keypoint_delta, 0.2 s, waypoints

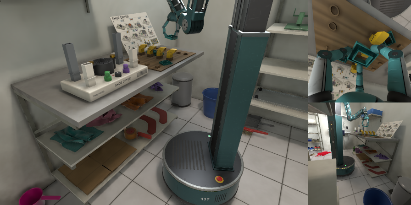R 114 242 1292, -14 99 7, -65 -4 -75, 58, tips 0 -32 151, 35 20 152, -34 20 152. Base. Camera 1199, -1 50 86, 100 2 0

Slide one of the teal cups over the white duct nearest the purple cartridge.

R448473466402474522406434574t500504499i486493496m513493497
